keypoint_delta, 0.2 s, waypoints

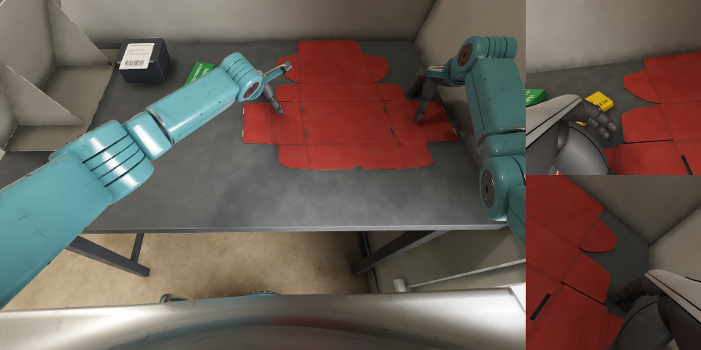R 425 498 520, -3 100 -10, 25 10 96, 93, tips 15 -8 124, 21 101 126, 4 101 125. L 29 493 526, 51 86 9, 35 -11 -93, 72, tips 15 -3 124, 21 -90 125, 5 -90 125. Base. Camera 1367, 0 86 50, 100 0 0

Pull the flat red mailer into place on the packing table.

R500503477500498501498500492t500501500i500500500m500500500 L501503476501498494498501502t500500500i500499500m499498501 B500500500
